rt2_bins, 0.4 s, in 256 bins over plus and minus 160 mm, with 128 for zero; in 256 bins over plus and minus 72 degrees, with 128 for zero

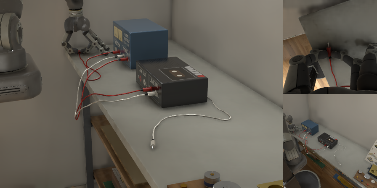R 429 575 3, 6 8 -100, 93 -36 3, 7, tips 0 -18 157, 30 120 161, 0 13 159, -30 119 162. Base. Camera -21 -1443 571, 32 88 -35, 94 -35 -1

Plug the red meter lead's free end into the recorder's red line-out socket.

0 128 128 128 128 128 128 255 128 132 126 128 120 135 128 123 126 128 121 134 128 128 128
